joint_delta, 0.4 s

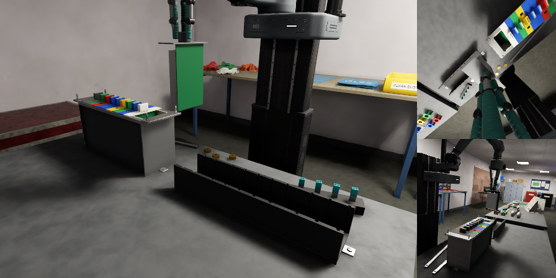R joints 22 -30 25 106 -15 58 -8, 553 -10 413, -1 0 -100, 0 -100 0, 20. Torso joints 971. Base. Camera 1069 476 408, -74 -57 -36, -62 79 2

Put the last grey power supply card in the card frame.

R579547511475491516372480 B500500500
